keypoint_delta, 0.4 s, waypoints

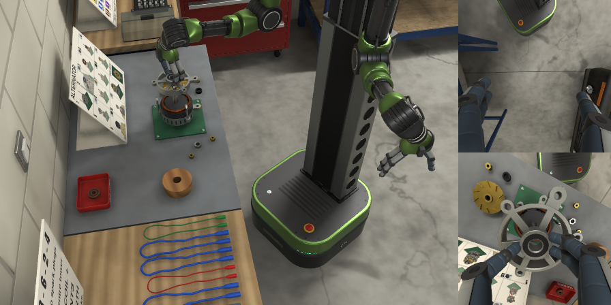R -240 1211 1408, 2 100 -2, 63 -3 -78, 41, tips 0 -29 145, 12 29 147, -12 29 146. L 493 1183 939, 0 100 0, 100 0 6, 126, tips 0 75 145, 12 -74 147, -12 -74 147. Base. Camera 1439, -2 76 65, 100 3 0

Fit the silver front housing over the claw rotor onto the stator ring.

R499533501512499489493499513t500519494i500484496m500484496 L500500500 B500500500
